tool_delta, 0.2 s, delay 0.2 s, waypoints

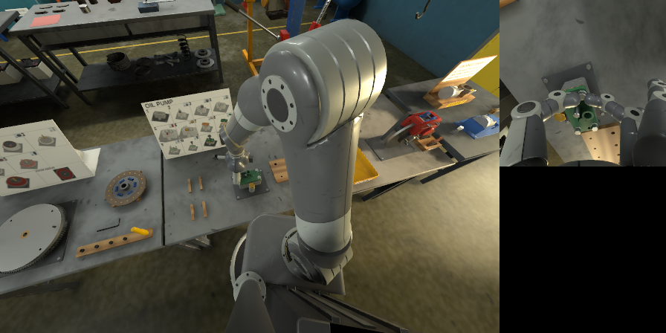R -51 710 370, 0 100 -1, 10 1 100, 5, tips 0 -16 158, 30 115 165, 0 13 160, -30 113 167. Base. Head 8 60. Camera 791, 0 87 50, 100 0 0

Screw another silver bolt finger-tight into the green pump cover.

R500499500499501600495t500507496i500487508m500490494r500492505 B500500500 E500500
